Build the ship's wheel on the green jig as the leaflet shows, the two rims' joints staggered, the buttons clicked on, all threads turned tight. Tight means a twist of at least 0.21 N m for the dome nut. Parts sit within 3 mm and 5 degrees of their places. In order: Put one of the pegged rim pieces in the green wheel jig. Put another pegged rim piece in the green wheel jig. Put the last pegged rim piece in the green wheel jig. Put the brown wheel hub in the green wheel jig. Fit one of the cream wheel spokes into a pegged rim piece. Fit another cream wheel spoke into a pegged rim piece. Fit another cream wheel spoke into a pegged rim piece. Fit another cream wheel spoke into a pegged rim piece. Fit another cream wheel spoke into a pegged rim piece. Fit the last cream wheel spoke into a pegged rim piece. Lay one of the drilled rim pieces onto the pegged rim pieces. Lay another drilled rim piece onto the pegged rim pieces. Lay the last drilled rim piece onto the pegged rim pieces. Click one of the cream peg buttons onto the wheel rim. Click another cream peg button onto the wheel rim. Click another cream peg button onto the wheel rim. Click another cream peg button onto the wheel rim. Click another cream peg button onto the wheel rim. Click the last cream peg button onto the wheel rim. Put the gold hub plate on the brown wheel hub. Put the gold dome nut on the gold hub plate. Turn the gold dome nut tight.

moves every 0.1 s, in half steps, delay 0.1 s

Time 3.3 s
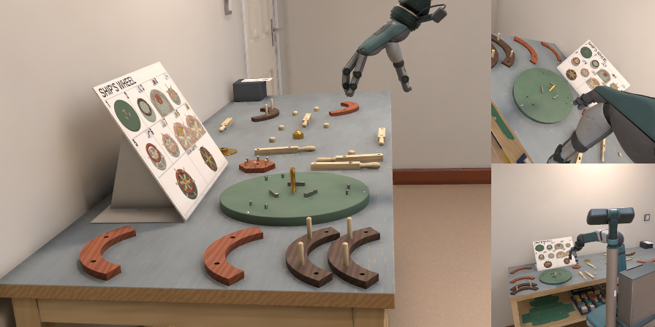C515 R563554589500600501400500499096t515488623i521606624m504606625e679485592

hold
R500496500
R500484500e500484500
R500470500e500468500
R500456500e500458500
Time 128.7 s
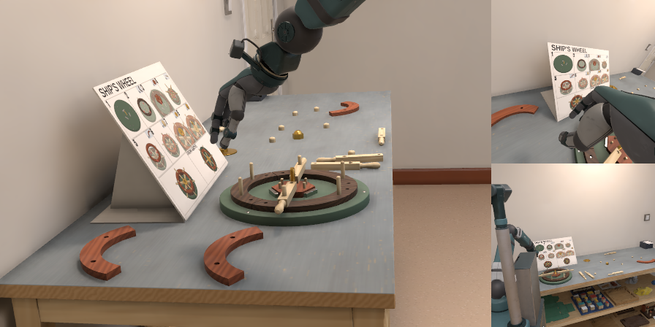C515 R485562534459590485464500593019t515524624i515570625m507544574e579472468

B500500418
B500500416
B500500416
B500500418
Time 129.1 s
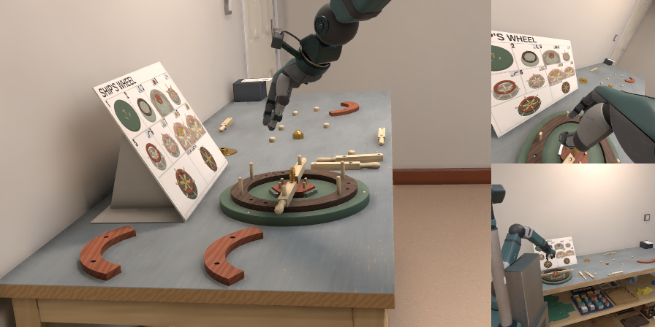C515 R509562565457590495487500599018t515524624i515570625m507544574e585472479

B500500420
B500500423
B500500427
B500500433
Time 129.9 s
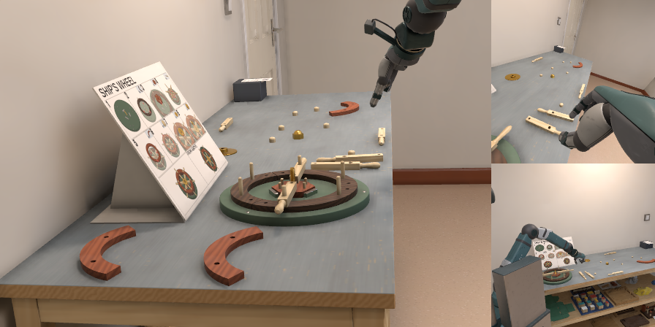C515 R567562603458590513529500596018t515524624i515570625m507544574e601472493

B500500473
B500500483
R498500500
hold
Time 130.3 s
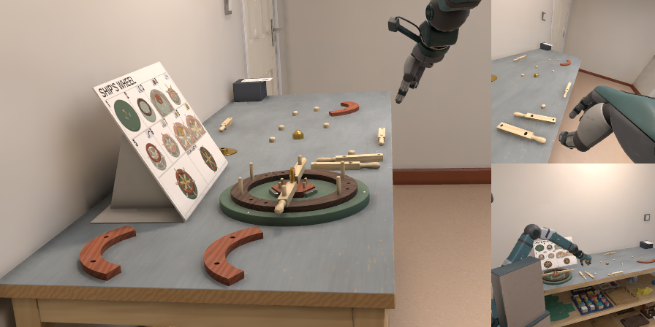C515 R580562608459590516537500593019t515524624i515570625m507544574e605472495

hold
hold
hold
R483524523500498500500t500499500i499501500
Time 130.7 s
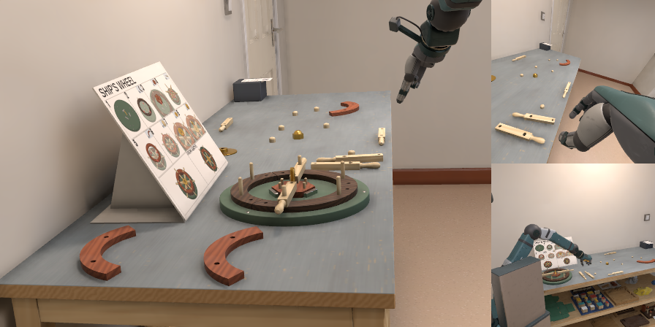C515 R580562608459590516537500593019t515524624i515570625m507544574e605472495

R464550546500496500500
R453568559500494500500i500501500
R450568562500494500500
R450568562500494500500
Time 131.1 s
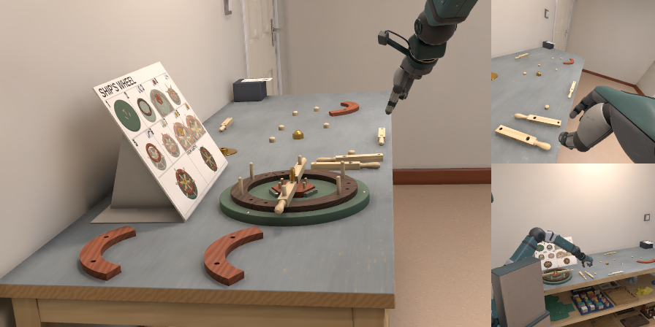C515 R574570616459590515534500594020t515523624i515571625m507544574e602480504

R452568562
R457562556502496501500
R464550546502496501500
R475534533
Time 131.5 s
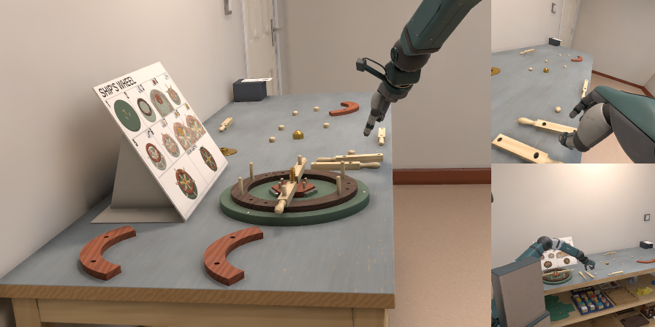C515 R564584628458590513530501595020t515523624i515571625m507544574e597498516

R485522520
R492512510
R496506507
hold
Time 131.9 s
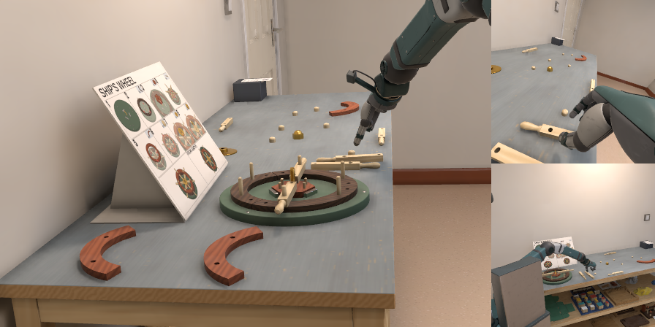C515 R559590633458590513529500596020t515523624i515571625m507544574e595506520

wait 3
R500500500
hold
R502500500
hold
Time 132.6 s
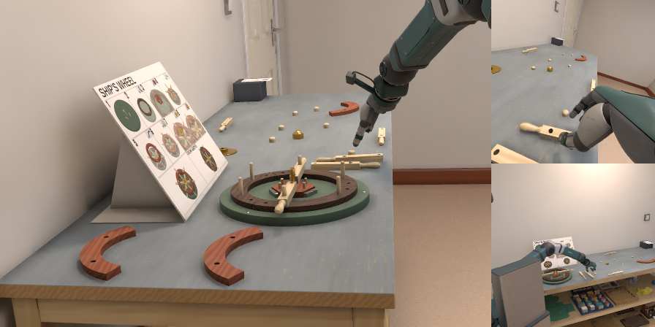C515 R559590634458590513529500596020t515523624i515571625m507544574e595507521

hold
hold
R502522500
R504542501
R502546501
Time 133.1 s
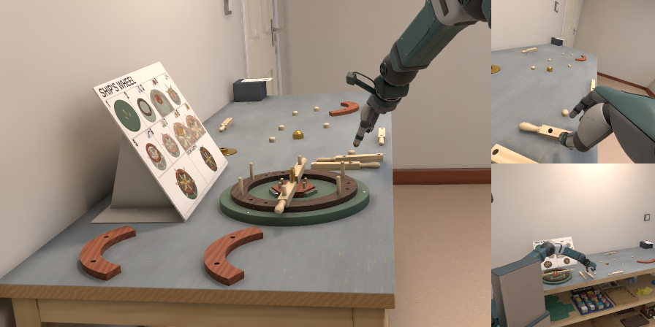C515 R560592634458590513529500596020t515523624i515571625m507544574e595508521

R500534500
R500522498
R502514500
R502508500
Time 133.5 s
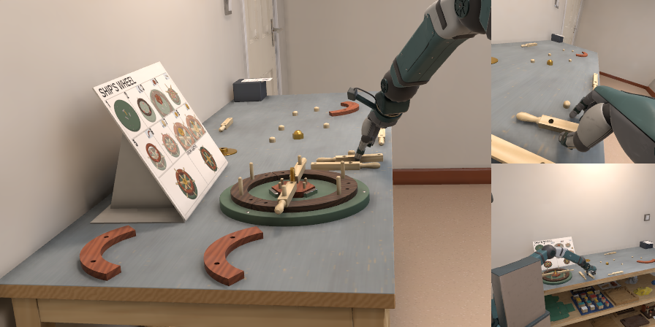C515 R560600634458590513530500596020t515523624i515571625m507544574e594512523

R500504500
R500502500
hold
hold
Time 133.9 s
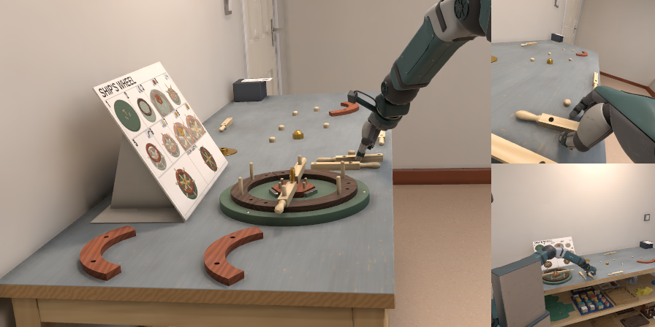C515 R560601634458590513530500596020t515523624i515571625m507544574e594513523

hold
Rt501504501i500495500
hold
Rt500504500i500495500
Rt500505500i500495500
Rt500505500i500495500
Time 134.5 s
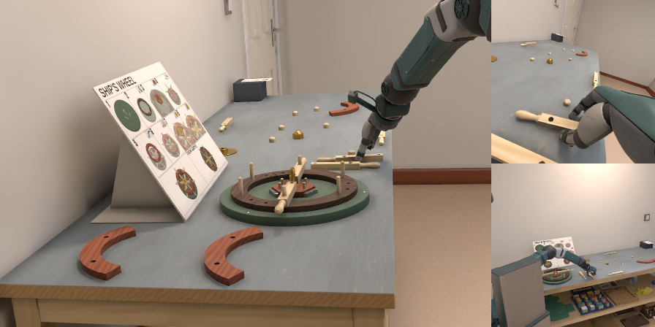C515 R560601634458590513530500596014t515526625i515566625m507544574e594513523

Ri500495500
Rt500505500i500495500
Rt500501500i500499500
Rt500505498i501495498m500500499
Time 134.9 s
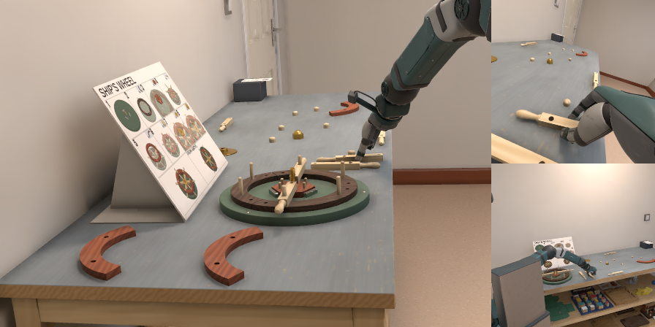C515 R560601634458590513530500596008t515530625i515562626m507544574e594513523

Rt500509497i501492497m500500497
Rt501511497i502490497
Rm500500497
R500480500m500500497
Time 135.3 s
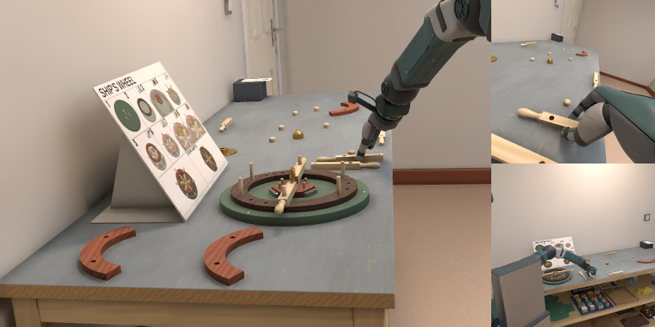C515 R560601634458590513530500596006t515532624i516561625m507544572e594513523

R500444500i501490497m500500497
R497412497m500500497
R494400491
R480406478500496500500m500500497
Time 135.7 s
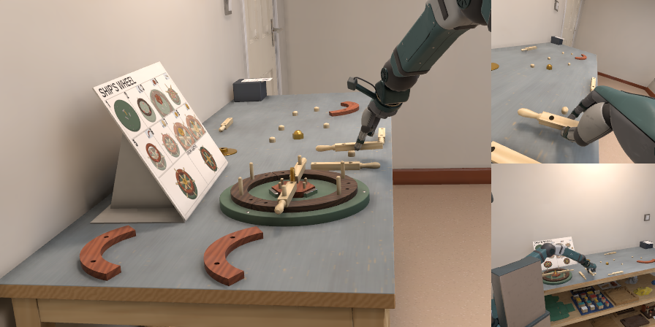C515 R560591634458590513530500596006t516532624i516560625m507544568e595507521

R462424456500494500500
R445452436498490500500
R433478424498488500500m500500497
R428494419498486500500
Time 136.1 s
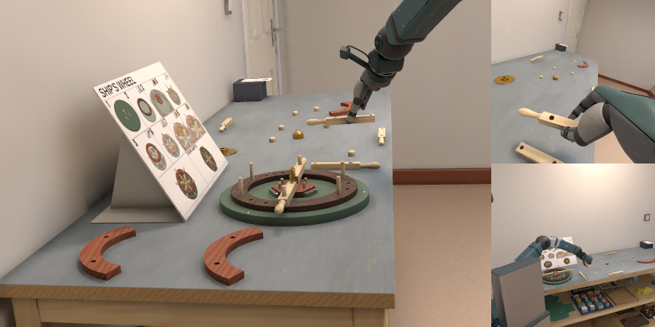C515 R553575625457590511526500597006t516532624i516560625m507544566e593494513

R426500418498486500500
R426500418499486502500
R426500418500486502500
R426500418500484500500
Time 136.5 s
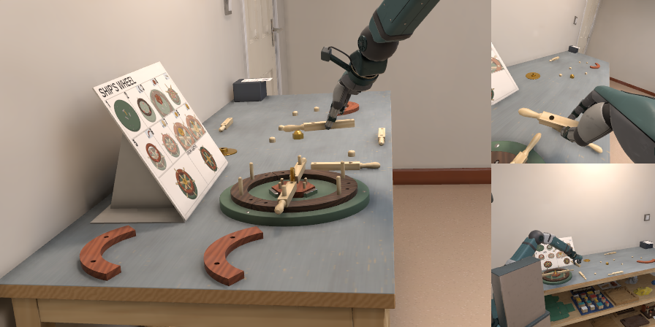C515 R538574608456589507516501599006t516532624i516560625m507544563e589485505

R426500418498484500500
R426500418498484500500
R426500418498484500500
R424498418498484500500
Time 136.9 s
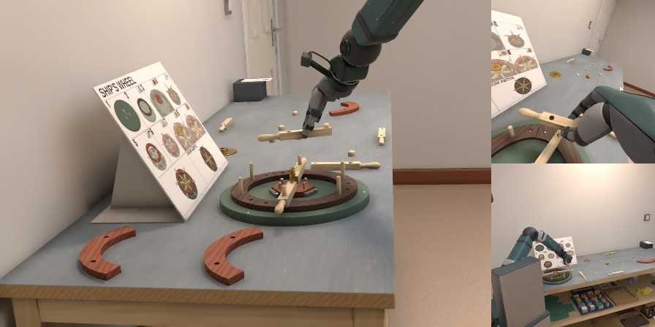C515 R523574591455589501505501600006t516532624i516560625m507544563e584479497

R424500418499484502500
R426500418499484502500
R426500418498482500500
R437508429500484500500
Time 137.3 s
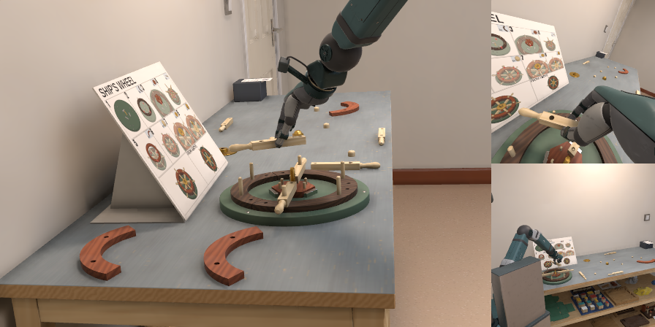C515 R508574574454589495493501600006t516532624i516560625m507544563e579476490

R456526449500490500500
R475532473498496500500
R489526488498498500500
R497518497
